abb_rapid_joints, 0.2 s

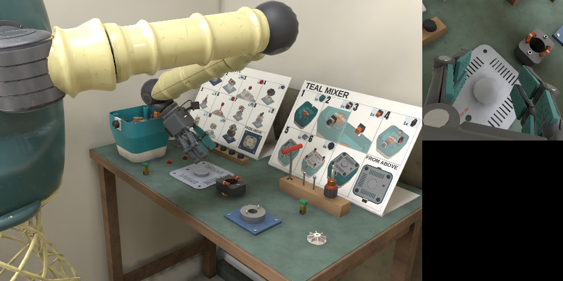R joints 98 15 61 117 69 102 160, 620 -34 881, 36 -57 -74, -84 -55 0, 68. Torso joints 681. Camera -146 -1010 1383, 59 73 -35, 78 -63 0
MoveAbsJ [97.6,15.2,60.9,116.9,69.3,102.4,160.3], vmax, fine, tool0;
g_MoveTo 68.2;
Set_torso [681.4];

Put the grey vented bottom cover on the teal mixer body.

MoveAbsJ [96.9,14.9,60.6,116.1,69.6,102.5,161.4], vmax, fine, tool0;
Set_torso [680.4];
